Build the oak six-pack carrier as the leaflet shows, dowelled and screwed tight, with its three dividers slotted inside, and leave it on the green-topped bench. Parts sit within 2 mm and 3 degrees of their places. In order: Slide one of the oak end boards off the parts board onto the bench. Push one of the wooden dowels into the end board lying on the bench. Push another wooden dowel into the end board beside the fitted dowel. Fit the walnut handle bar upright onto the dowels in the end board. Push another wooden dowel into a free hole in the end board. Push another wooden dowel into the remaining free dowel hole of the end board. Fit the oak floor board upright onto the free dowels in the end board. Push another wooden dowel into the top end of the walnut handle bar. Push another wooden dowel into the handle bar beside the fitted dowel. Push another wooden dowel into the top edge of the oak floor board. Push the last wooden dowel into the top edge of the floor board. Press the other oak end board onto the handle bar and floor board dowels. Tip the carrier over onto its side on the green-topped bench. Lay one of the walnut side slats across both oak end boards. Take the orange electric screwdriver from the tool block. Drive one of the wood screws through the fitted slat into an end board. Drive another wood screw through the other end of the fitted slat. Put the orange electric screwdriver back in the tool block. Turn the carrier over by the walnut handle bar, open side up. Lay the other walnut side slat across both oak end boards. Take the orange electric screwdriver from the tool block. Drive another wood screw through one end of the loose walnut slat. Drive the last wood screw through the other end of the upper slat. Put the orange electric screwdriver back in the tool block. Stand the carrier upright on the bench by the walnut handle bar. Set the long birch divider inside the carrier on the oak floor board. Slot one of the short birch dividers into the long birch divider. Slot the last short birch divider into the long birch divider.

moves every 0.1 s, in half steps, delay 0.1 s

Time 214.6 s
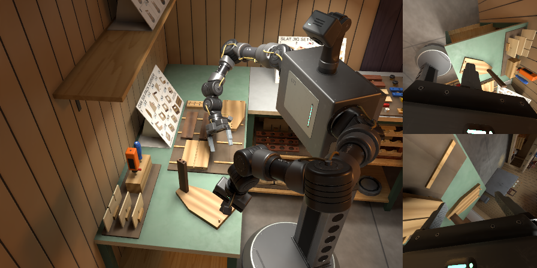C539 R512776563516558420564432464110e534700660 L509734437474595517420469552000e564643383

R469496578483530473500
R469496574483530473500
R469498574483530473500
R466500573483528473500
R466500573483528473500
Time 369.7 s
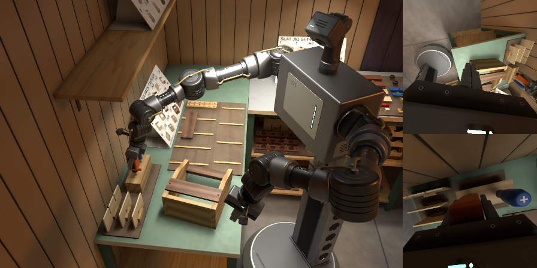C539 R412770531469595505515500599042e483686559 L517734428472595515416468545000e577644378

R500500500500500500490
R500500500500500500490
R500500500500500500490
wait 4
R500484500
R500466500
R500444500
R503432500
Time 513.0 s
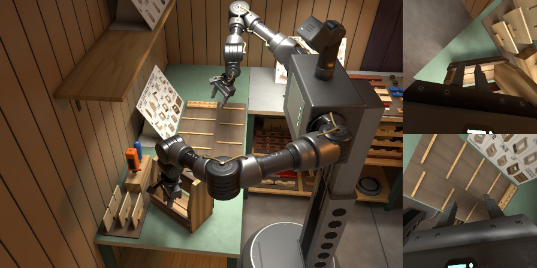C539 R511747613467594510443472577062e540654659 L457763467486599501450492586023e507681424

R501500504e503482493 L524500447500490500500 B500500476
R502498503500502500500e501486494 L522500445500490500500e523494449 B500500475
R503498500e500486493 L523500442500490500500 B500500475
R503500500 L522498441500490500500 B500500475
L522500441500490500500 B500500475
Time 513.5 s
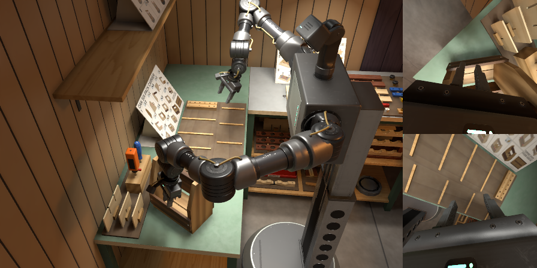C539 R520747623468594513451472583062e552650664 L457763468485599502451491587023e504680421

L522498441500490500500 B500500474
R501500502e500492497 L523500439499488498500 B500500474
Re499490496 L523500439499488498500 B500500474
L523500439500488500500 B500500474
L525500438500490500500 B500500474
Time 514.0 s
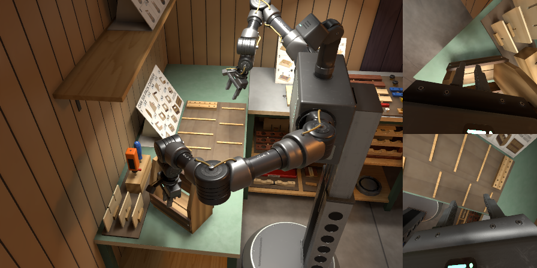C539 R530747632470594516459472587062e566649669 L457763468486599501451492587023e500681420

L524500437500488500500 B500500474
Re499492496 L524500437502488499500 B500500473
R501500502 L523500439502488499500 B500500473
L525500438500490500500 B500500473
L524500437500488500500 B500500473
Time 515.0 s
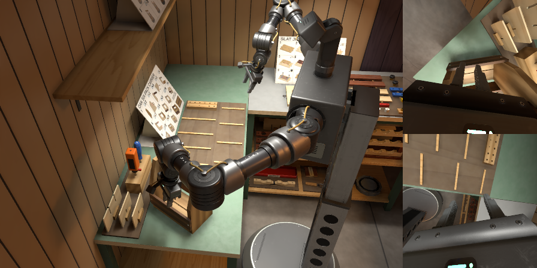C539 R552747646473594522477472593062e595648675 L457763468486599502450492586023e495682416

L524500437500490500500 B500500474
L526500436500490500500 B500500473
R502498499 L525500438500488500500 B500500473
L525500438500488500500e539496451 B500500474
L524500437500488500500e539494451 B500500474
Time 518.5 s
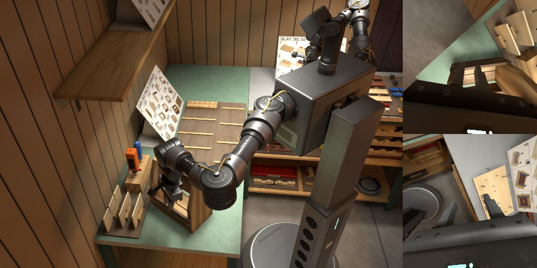C539 R625747660489594532529472591062e680656664 L458763464486599501448491585023e505684418

L515500462500494500500 B500500486
R497500500 L515502465500494500500 B500500487
R497500500 L513500466500494500500 B500500488
R496498501500498500500 L513498469500494500500 B500500489
L511498470500494500500 B500500489
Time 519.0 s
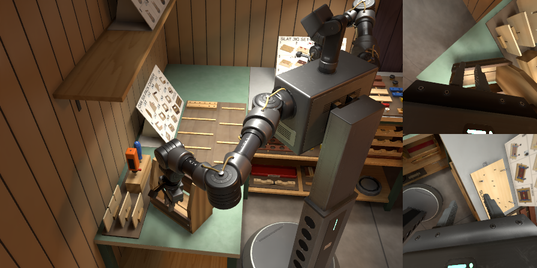C539 R630747660490594533533472590062e685655661 L459763463486599501448491585023e508683419

L510500473500494500500 B500500489
R500500500 L512500475500494500500 B500500490
R497500500 L512500475 B500500491
R496500501 L510500476500496500500 B500500491
R496500501 L508500477500496500500e517506493 B500500492
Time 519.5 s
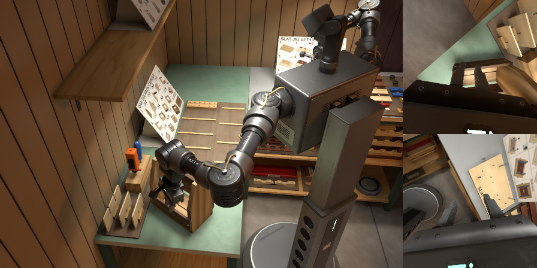C539 R635747659491594533535472589062e690655659 L459763462486599501448491585023e511683420

L508500480500496500500 B500500493
R496500501500498500500 L508500480500496500500 B500500494
L507500483 B500500494
L507500485500496500500 B500500495
R497500500 L505500487 B500500496
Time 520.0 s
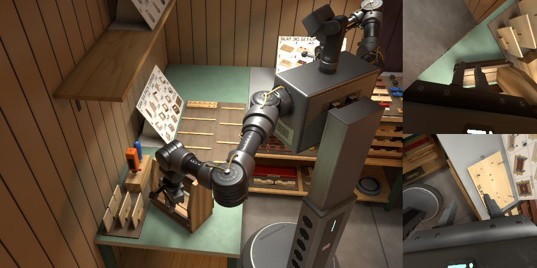C539 R637747659492594533537472589062e692655657 L460763461486599501447491585023e512683420

R496500501 L505500487 B500500496
R496500501 L505500489500498500500 B500500497
L504500492 B500500498
R496500501500498500500 L504500492 B500500499
L504500492
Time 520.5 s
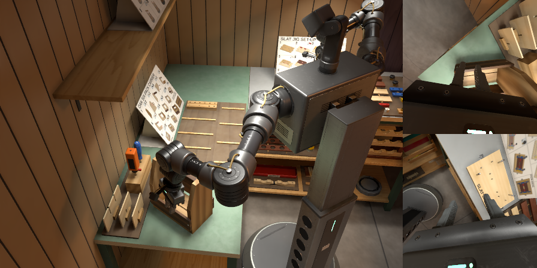C539 R638747659492594533537472588062e693655657 L460763461485599501446491584023e513683421

R496500501
L502500496
R497500500 L500500497500498500500
R498500501
hold
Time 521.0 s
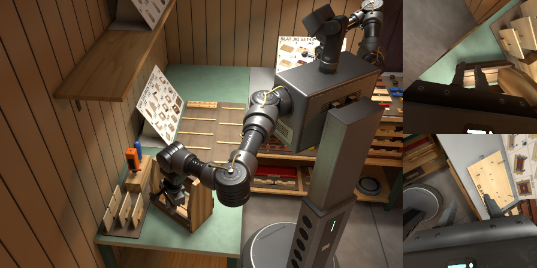C539 R637747659492594533537472589062e692655657 L460763459485599501446491584023e515683420

hold
hold
L486502505500494500497e480488507
L466506511500488497500e457468518
L435510522502476496500e422452538
L411514531503468493500e400448553
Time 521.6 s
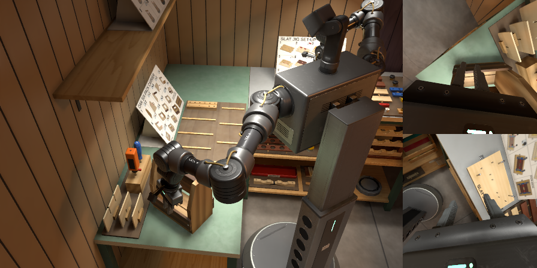C539 R637747659492594533537472589062e692655657 L455764461487599501439492579020e507678423

L396516537503462493500e391472567
L390518538503460493500
L390520538504458495500
L396518539504458495500
L404520541501462494500
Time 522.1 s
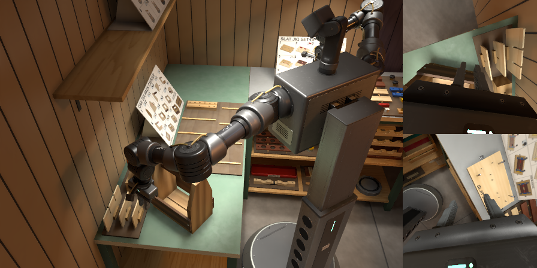C539 R637747659492594533537472589062e692655657 L432768469492600500418494557020e487676437

L411522543501466494503
L419524545502468496500
L426524545500470497500
L435524543500474497500
L442524543499476496500
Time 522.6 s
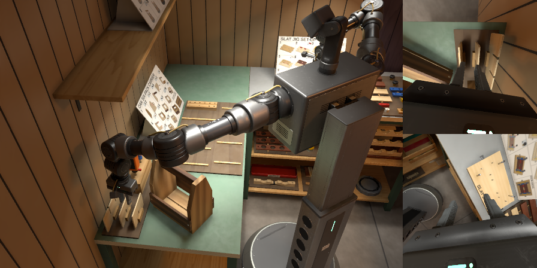C539 R637747659492594533537472589062e692655657 L410774481497600500405497531023e466682463

L450526543500478497500
L454526542499480498500e465524593
L462522537499484498500e473520587
L469514529499488498500
L483508517500492500500
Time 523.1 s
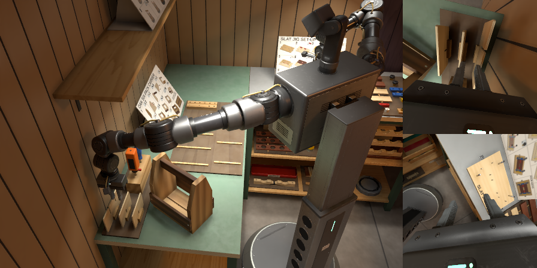C539 R637747659492594533537472589062e692655657 L400779490500600500401500517023e458687481

hold
hold
hold
hold
L498500501
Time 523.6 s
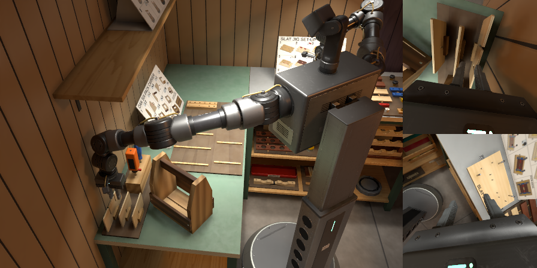C539 R637747659492594533537472589062e692655657 L399780491500600500401500514023e457689486

hold
hold
hold
L490502497500500503504
L480506497500500507500
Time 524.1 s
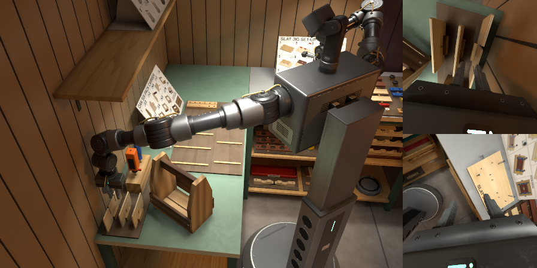C539 R637747659492594533537472589062e692655657 L398780491500600500401499514023e457689487

L476518497500498507500
L479526498502498506500
L489538498
L496542498500500503500
L500546500
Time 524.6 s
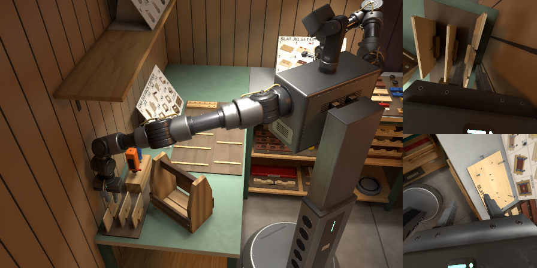C539 R637747659492594533537472589062e692655657 L394787490496600501401496513027e456695491

L500546500
L500542500
L500534500
L500522500
hold
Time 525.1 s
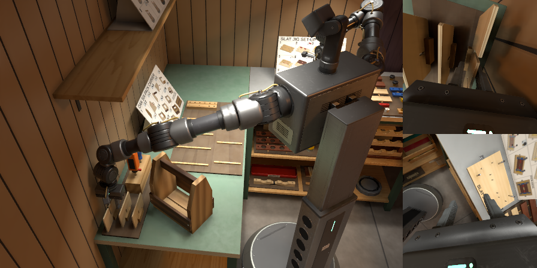C539 R637747659492594533537472589062e692655657 L394796490495600500401495513027e457702496

hold
L500498500500500500474
hold
hold
hold
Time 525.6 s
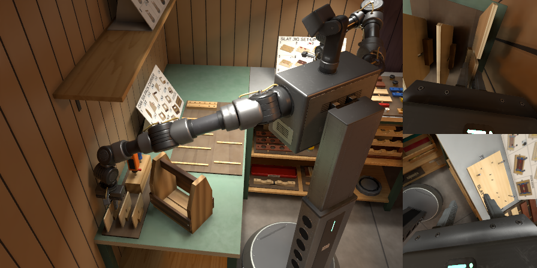C539 R637747659492594533537472589062e692655657 L394796490495600500401495513005e457702496

hold
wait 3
L503484500
L503464500
L504438499
L506422498
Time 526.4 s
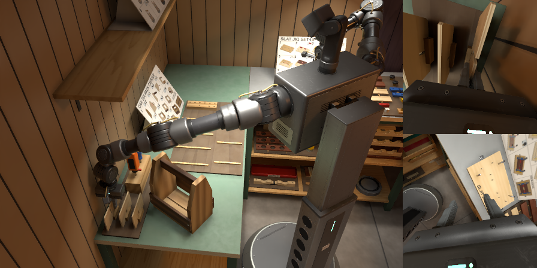C539 R636747659492594533537472589062e692655657 L394792490495600500401495513004e457697492

L506414498
L508414497502498499500
L517424493502492496500
L531438481504484492500
L547460469508474490500
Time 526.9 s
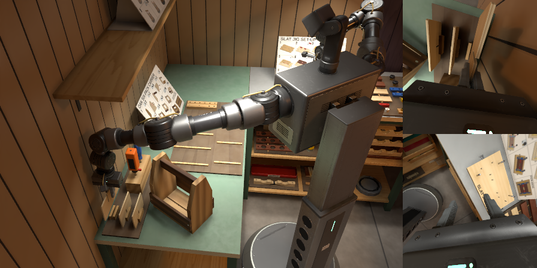C539 R637747659492594533537472589062e692655657 L397773489496600501401496510004e458685481

L559478459509466489500
L564490455508462487500
L564492455510460486500
L564494459508460484500
L563494465508462484500
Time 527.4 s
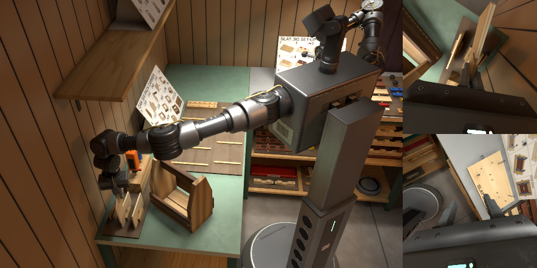C539 R637747659492594533537472589062e692655657 L409769481503600507401504485004e464682466

L561494469507462483500
L559494473507460483500e530482456
L555498478507460483500e526476460
L556498482505462482500e525472466
L555500488505462482500e525476473
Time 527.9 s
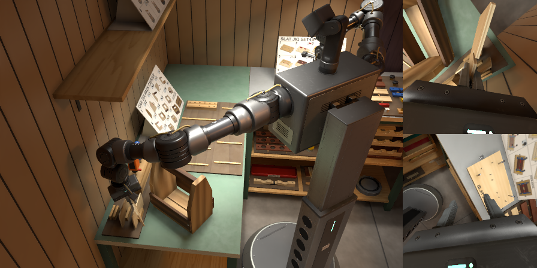C539 R637747659492594533537472589062e692655657 L425768473514598517415520451004e473677452

L553500492503464480500e520484476
L551502493505462479500e520494476
L550500494505462479500e520496473
L551502496503462480500e525498473
L549502497503464480500e525504470
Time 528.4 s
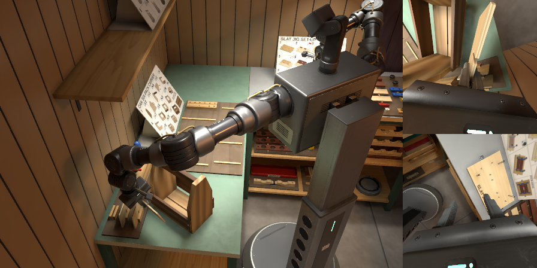C539 R637747659492594533537472589062e692655657 L437768471523594525438534429004e478675446

L545502498502468482500
L535500497502474486500
L520500498501486492500
hold
hold
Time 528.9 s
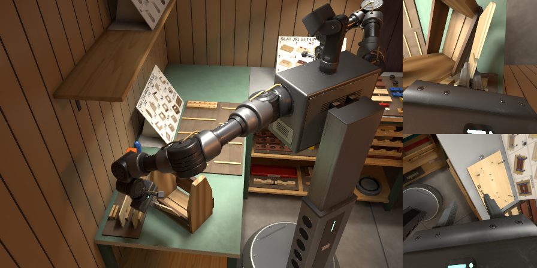C539 R637747659492594533537472589062e692655657 L445768470527591532459541419004e482676441

L498500501500500500500
hold
hold
hold
L511500512
L522500524
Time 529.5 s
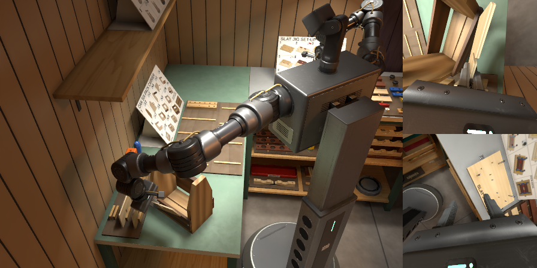C539 R637747659492594533537472589062e692655657 L445768471527591532459541419004e482676441

L532500539
L541502547
L545504554
L546510551
L537524542501502502500
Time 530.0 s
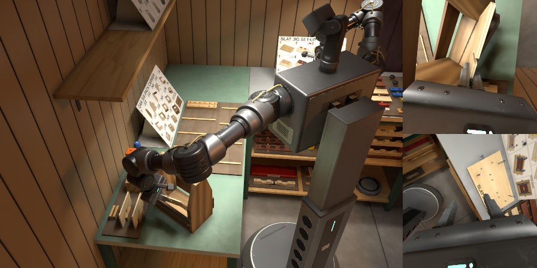C539 R637747659492594533537472589062e692655657 L455770482527591532459541419004e487678437

L529540534
L520550525501504502500
L517554520501504502500e490526507
L515554518501506502500
L514552517502506503500
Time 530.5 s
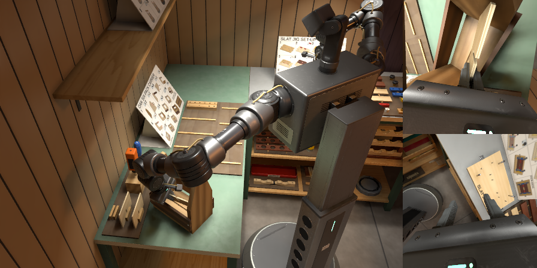C539 R637747659492594533537472589062e692655657 L460781488527591532456541420004e485683438

L513544515502508503500
L512536514503512505500
L512532514502514506500
L511530512503516508500
L510526510503514508500
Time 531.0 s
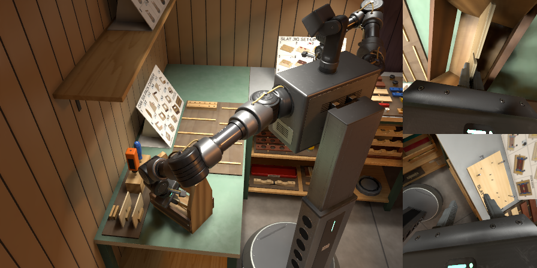C539 R637747659492594533537472589062e692655657 L463790492527591531448541425004e483685441

L509520509502512506500
L507516507499508506500
L503512505495504506500
L501508502490500507500
L499504498489500508500
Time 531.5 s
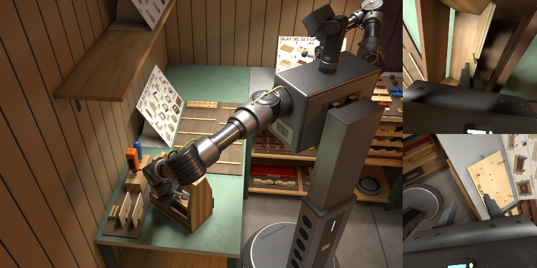C539 R637747659492594533537472589062e692655657 L465795493523593527440536428004e480686443

L498504497491500509500
L497506495493500507500
hold
L497504495495500503500
hold
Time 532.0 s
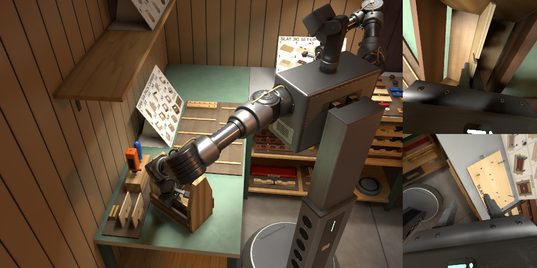C539 R637747659492594533537472589062e692655657 L465795494519595523439530427004e480686443

hold
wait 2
L498502497498500501522
hold
L499500498
L501500502500500500500
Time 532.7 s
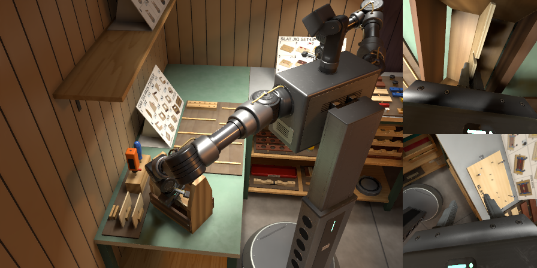C539 R637747659492594533537472589062e692655657 L464795493519595523439530427012e480686443

L502498503
hold
hold
L503500500
L506498505503500498500
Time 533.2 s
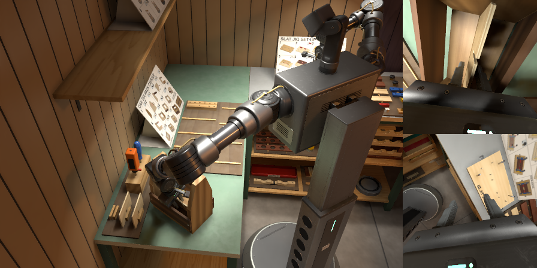C539 R637747659492594533537472589062e692655657 L465795494519595523439530427026e480686443

L510496510507500495500e504510495
L509496513513500491500
L510494510518500485500
L505490507522500482500
L502486503523500481500
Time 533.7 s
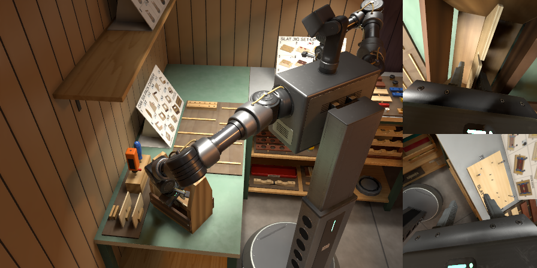C539 R637747659492594533537472589062e692655657 L467794496526591531441541430026e481687443

L500482500520500483500
L500478500518500485500
L503474500518500485500
L503476505518500485500
L505480507517500486500
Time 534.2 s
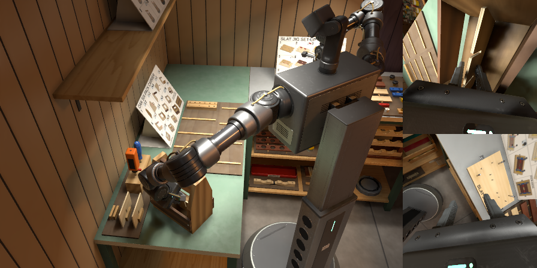C539 R637747659492594533537472589062e692655657 L467789496538580546448559438026e481687443

L506486508515500487500
hold
hold
L499494496
L495490493
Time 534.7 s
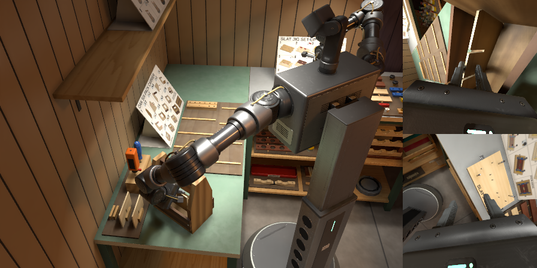C539 R637747659492594533537472589062e692655657 L468787497543574552453568444026e480688444

L493486490
L491488491
L495492493
hold
hold
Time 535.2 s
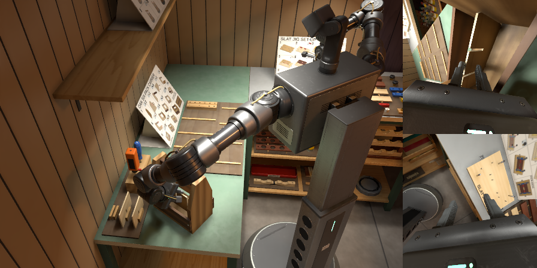C539 R637747659492594533537472589062e692655657 L466785495543574552453568444026e480686443

hold
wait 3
L502504503
L506508508
L507510507
L502508503
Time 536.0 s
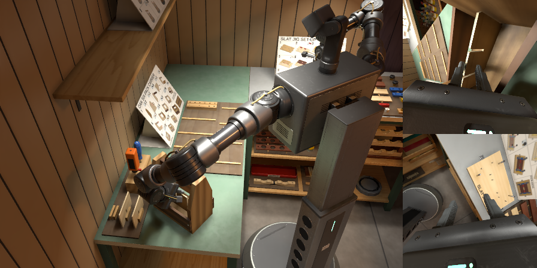C539 R637747659492594533537472589062e692655657 L467786496543574552453568444026e480687443

L499506498
L497504495
L497502495
L497500495
L498500497
